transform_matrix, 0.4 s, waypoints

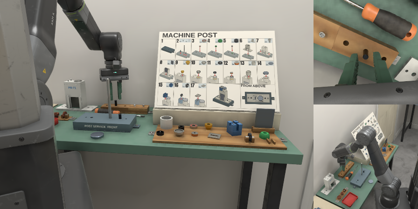R 423 -307 65, 0 0 -100, 2 100 0, 24. Camera -490 -96 303, 88 -39 -28, -40 -91 -1
matrix: -1.000 0.025 0.001 0.423 0.025 1.000 -0.001 -0.307 -0.001 -0.001 -1.000 0.065; gripper: 0.024

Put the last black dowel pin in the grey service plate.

matrix: -1.000 0.025 0.001 0.422 0.025 1.000 -0.002 -0.307 -0.001 -0.002 -1.000 0.049
